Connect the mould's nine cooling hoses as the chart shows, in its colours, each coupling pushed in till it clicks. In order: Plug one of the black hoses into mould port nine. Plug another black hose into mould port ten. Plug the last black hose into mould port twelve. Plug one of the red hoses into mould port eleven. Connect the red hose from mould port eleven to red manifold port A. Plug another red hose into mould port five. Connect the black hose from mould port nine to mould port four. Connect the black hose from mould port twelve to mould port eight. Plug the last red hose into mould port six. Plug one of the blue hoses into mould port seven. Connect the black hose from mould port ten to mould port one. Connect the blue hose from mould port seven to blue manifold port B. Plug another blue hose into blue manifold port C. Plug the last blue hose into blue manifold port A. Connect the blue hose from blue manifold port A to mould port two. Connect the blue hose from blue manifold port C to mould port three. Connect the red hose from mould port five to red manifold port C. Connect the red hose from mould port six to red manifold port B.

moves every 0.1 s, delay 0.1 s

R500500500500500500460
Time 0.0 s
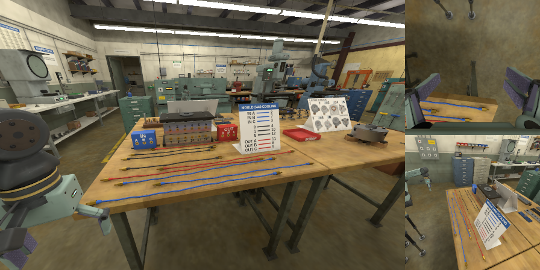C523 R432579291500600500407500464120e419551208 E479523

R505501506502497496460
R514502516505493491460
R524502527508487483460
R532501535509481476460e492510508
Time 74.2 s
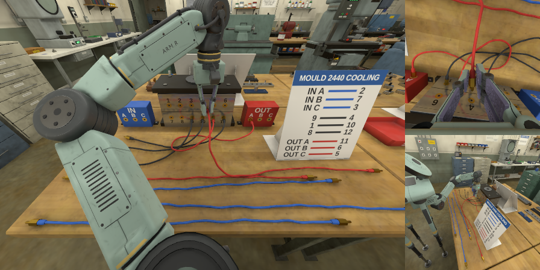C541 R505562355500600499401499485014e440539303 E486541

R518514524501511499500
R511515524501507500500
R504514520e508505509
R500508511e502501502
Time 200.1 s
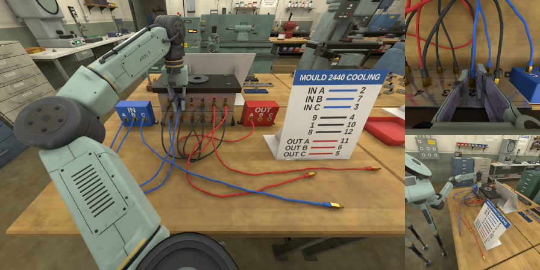C541 R476570373500600499400500499019e435541299 E486541

hold
hold
hold
R501501500500500500477
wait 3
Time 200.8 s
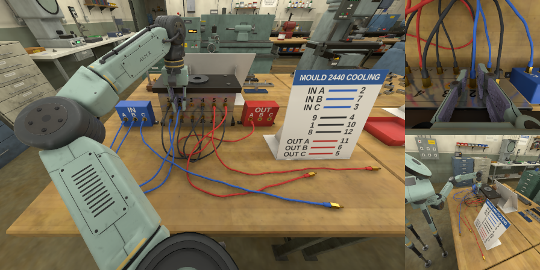C541 R476570373500600499400500499018e435541299 E486541

hold
hold
hold
hold
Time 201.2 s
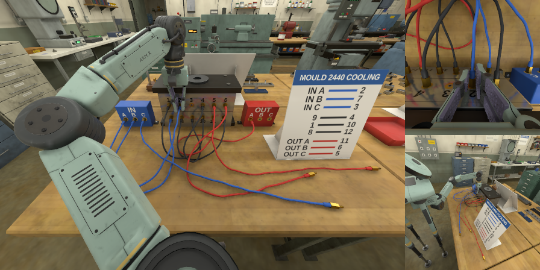C541 R476570373500600499400500499013e435541299 E486541

R500500505
R500500508
R500500511
R500500513
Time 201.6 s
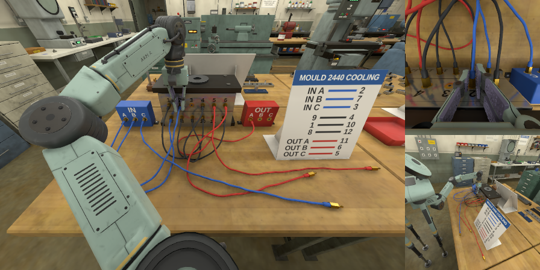C541 R476570373500600497400500499012e436542301 E486541

R500500512
hold
hold
R500500506
R500500501
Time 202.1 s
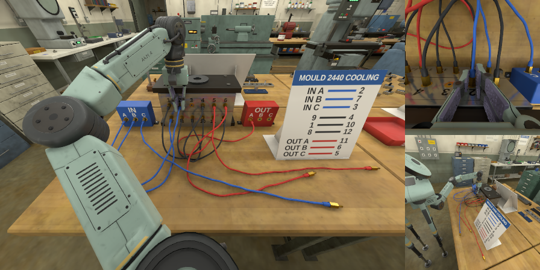C541 R476570374500600498400500499012e436542302 E486541

R500500499
R500500498
hold
hold
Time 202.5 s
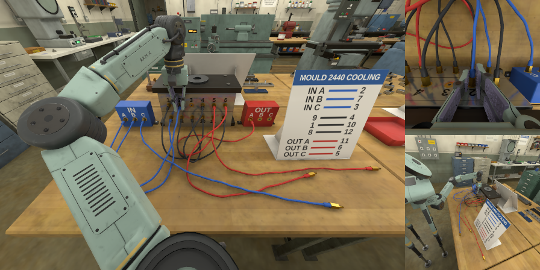C541 R476570373500600499400500499012e435542300 E486541

R500500498500501500513
hold
hold
R500500500
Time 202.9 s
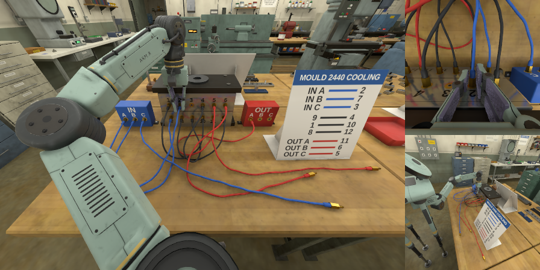C541 R476570373500600500400500500018e435542300 E486541

hold
hold
R500495496
R500487488
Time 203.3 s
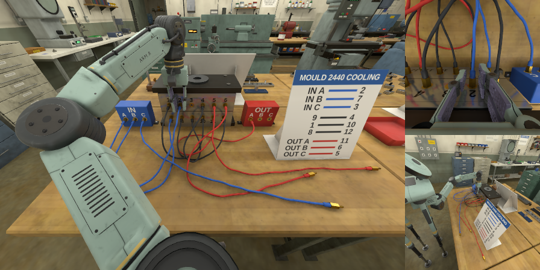C541 R476570373500600500400500500026e435542300 E486541

R505480478500502500500e496488487
R513476468500505500500e496485484
R524482464500510500500e497489487
R533494466499515500500e499496495
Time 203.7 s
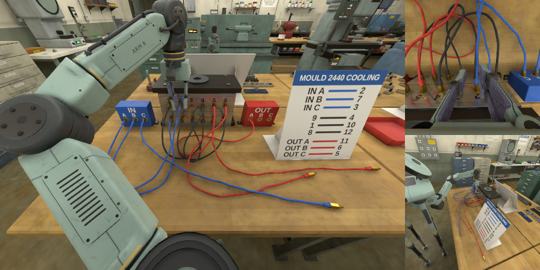C541 R479561362500600500400500505026e433538295 E486541

R539503470499518500500e501501502
R541507472499518500500e504502507
R542508472499519499500e505503509
R542508472499519499500e507502511
